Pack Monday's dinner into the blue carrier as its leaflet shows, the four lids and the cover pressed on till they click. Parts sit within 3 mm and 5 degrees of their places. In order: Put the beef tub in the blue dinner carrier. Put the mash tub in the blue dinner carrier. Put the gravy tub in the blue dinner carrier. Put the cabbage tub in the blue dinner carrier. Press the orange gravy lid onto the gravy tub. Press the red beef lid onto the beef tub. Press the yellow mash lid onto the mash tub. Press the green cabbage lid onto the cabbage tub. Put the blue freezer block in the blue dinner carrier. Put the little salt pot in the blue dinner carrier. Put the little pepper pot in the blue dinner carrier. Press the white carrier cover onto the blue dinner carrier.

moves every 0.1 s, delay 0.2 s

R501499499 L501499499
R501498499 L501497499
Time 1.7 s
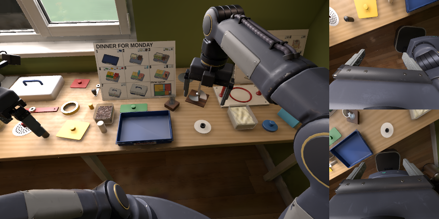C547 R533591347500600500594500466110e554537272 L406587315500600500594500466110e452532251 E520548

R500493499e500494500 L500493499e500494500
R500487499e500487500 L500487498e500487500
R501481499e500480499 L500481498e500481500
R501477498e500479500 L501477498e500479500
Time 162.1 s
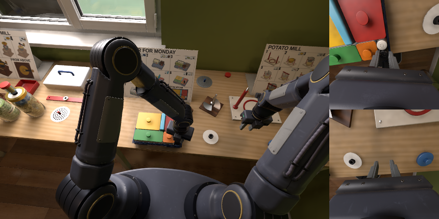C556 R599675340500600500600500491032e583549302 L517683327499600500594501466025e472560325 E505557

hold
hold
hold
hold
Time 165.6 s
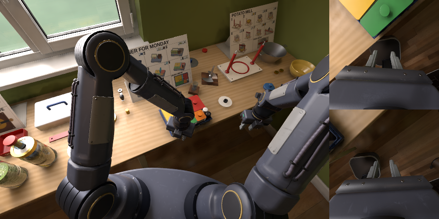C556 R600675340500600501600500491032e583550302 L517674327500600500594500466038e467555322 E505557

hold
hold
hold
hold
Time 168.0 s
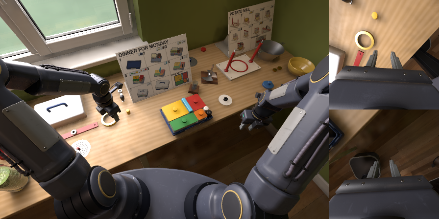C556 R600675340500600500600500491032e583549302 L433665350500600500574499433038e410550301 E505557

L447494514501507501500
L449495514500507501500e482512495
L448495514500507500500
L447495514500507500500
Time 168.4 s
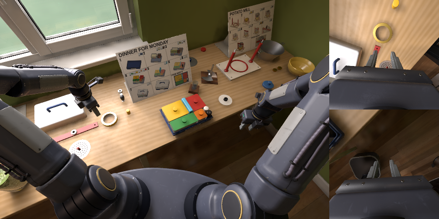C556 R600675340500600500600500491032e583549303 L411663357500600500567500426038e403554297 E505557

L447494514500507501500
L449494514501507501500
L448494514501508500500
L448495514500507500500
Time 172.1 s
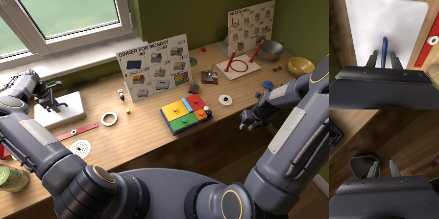C556 R600675340500600500600500491032e583549302 L351685374501600500543500410038e386597310 E505557

L500498499
hold
hold
hold
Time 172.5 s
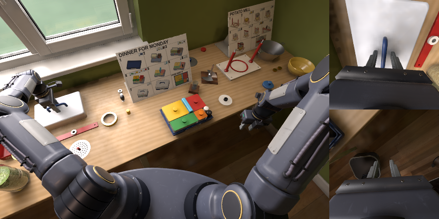C556 R600675340500600500600500491032e583549302 L351685374500600500543500410028e386596310 E505557

hold
hold
hold
L501484499
L501468499
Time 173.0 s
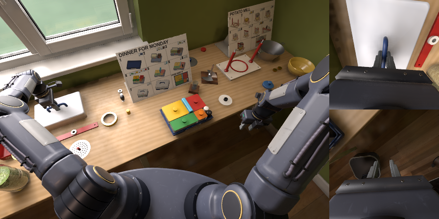C556 R600675340500600500600500491032e583549302 L351685374500600500543500410011e386596310 E505557

L502453499
L508449497
L523459492
L540474488
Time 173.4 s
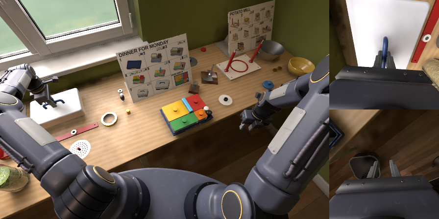C556 R600675340500600500600500491032e583549302 L352671373500600500543500410011e388585307 E505557

L551486485e508463481
L554492485
L555495486
L556495487500500499500
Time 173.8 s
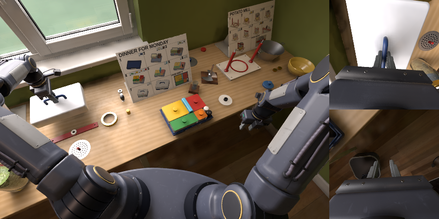C556 R600675340500600500600500491032e583549302 L369662369499600500543500410011e391569300 E505557

L556496488
L557495489
L556495490
L556495491
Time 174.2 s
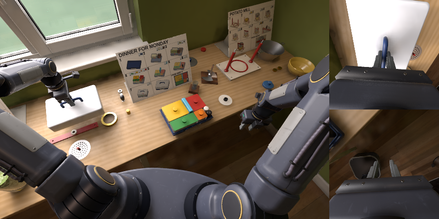C556 R600675340500600500600500491032e583550303 L392661364500600500543500410011e398559298 E505557

L556496492
L555496493
L556496493e513495508
L555495495
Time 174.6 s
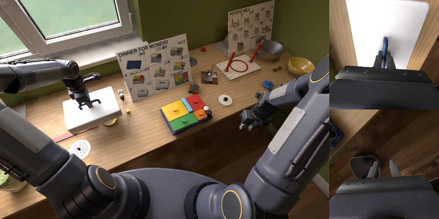C556 R600675340500600500600500491032e583549303 L416659361500600500543500410011e405553299 E505557

L556495496
L557496497
L557496498
L555496499
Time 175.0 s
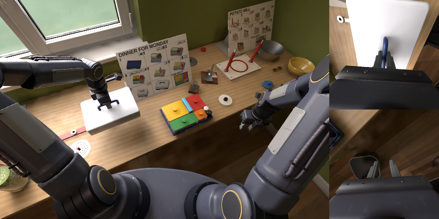C556 R600675340500600500600500491032e583549302 L440657359500600500543500410011e412552305 E505557

L555495500
L557495501
L557496502e526508524
L555496503e527510523
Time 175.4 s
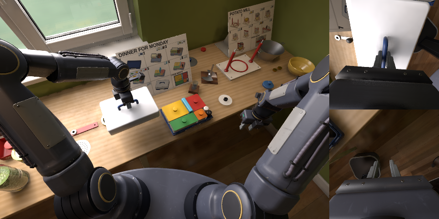C556 R600675340500600500600500491032e583549302 L464656360500600500543500410011e423552313 E505557

L554496504e531510522
L555495505e534510521
L555496506501499500500
L555496507
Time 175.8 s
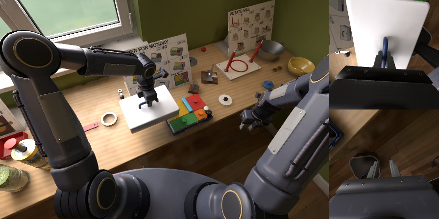C556 R600675340500600500600500491032e583549302 L487655362500600500543500410011e435556323 E505557

L554496508
L554496509500500499500
L553497510
L548501510
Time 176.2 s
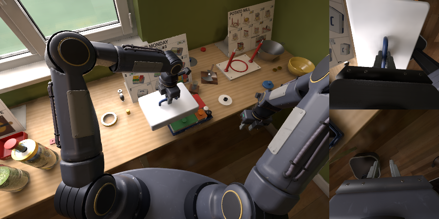C556 R600675340500600500600500491032e583549302 L511654365499600500544500410011e453562330 E505557

L535511507
L520520504
L508520502e509517508
L502515500
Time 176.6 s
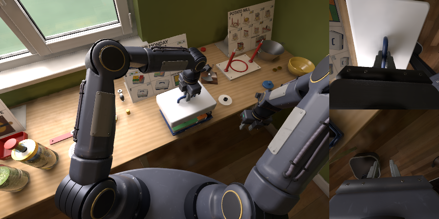C556 R599676340500600500600500491032e582549302 L529657369499600500544500410011e466570333 E505557

L499508500
hold
hold
hold
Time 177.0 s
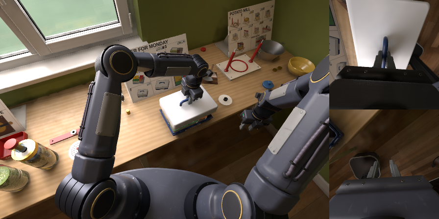C556 R599675340500600500600500491032e583549302 L531663370500600500544500410011e468573335 E505557

hold
hold
hold
L498499499
L497499499
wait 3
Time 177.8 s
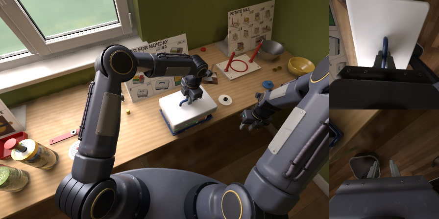C556 R599675340500600500600500491032e583549302 L530663370500600500544500410011e467573335 E505557

L499502499500501500500
L499507498
L499511499
L499513499
L499514499
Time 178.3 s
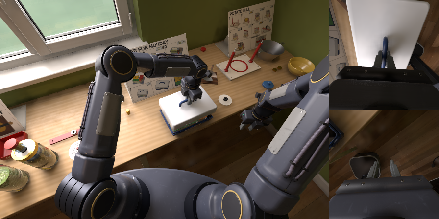C556 R599675340500600500600500491032e583549302 L530665370500600500544500410011e468574335 E505557

L499514499
L499514499
L499513499
L499510499
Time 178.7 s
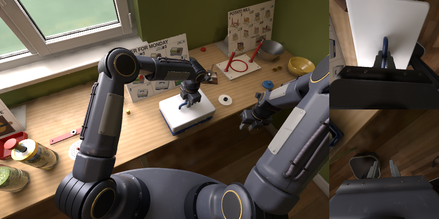C556 R599675340500600500600500491032e583549302 L530671370500600500544500410011e469577337 E505557

L499507499
L499506499
L498506499
L498506499
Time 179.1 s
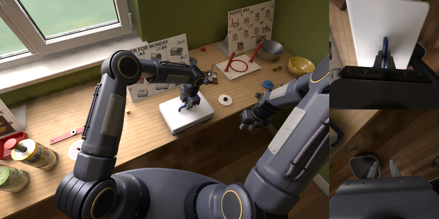C556 R599675340500600500600500491032e583549302 L530676370500600500544500410011e469579337 E505557

L498507499
L498509498
L498512498
hold
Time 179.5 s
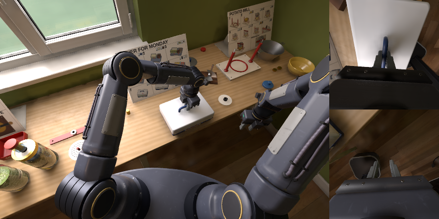C556 R599675340500600501600500491032e583549303 L530677370500600500543500410011e470580338 E505557

L497510498
L497505498
L497500498
L497499498
hold
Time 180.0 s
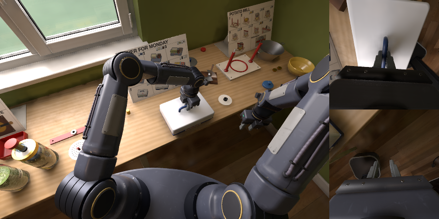C556 R599676340500600500600500491032e583550303 L530677370500600501543500410011e470580338 E505557

hold
hold
L499499499500500500500
hold
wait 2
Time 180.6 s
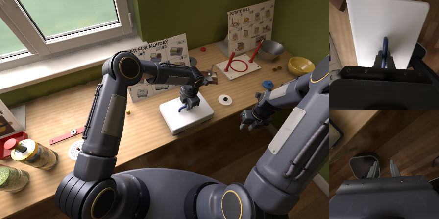C556 R599675340500600500600500491032e583549302 L530677370500600500543500410011e470580337 E505557

hold
hold
hold
hold
L499499499500500500514
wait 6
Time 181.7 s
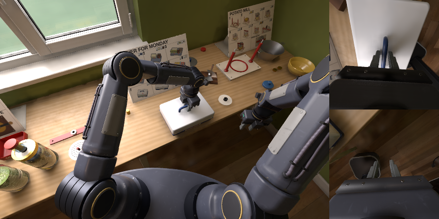C556 R599675340500600500600500491032e583549302 L530677370500600500543500410025e470580338 E505557

hold
L498487499
L497472498
L498459498
L498452497
L495454492
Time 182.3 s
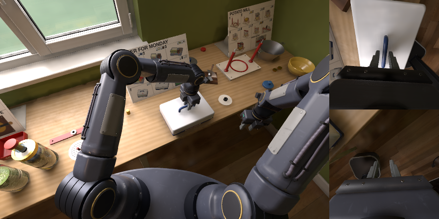C556 R599675340500600500600500491032e583549302 L530670370500600500544500410025e468574335 E505557

L490459487
L487469483
L486478482
L488487485
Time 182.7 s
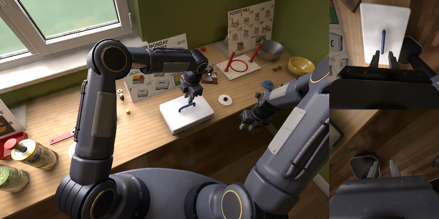C556 R599675340500600500600500491032e583549302 L528651366500600501543500410025e462563330 E505557

L492491489
L496495494
L498498497
hold
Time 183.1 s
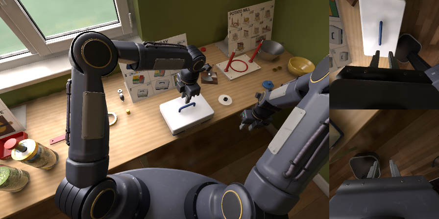C556 R600675340500600500600500491032e583549302 L524646361500600500543500410025e459559327 E505557

hold
hold
hold
hold
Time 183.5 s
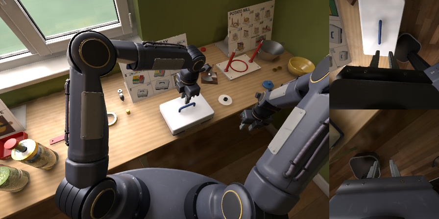C556 R600675340500600500600500491032e583549302 L524646361500600500543500410025e459559327 E505557

hold
hold
hold
hold
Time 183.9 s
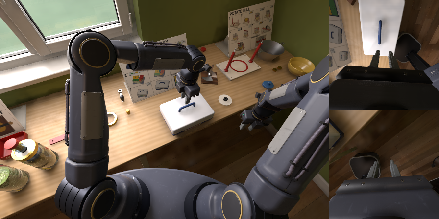C556 R599675340500600500600500491032e583549302 L524646361500600500543500410025e459559327 E505557

done
